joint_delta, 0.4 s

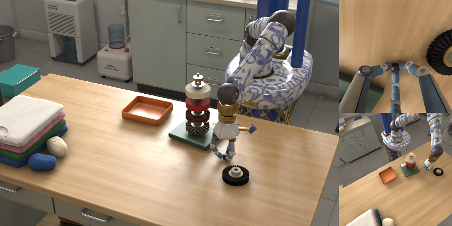R joints -36 58 -46 89 48 55 -14, 576 52 17, -1 0 -100, 98 -22 -1, 18, tips 0 -18 147, 14 9 147, -13 8 147. Torso joints 574. Base. Camera 2023 522 1105, -77 -37 -52, -42 91 -2

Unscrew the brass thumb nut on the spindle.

R500499500501500500499517t500492500i508504500m491505500 B500500500
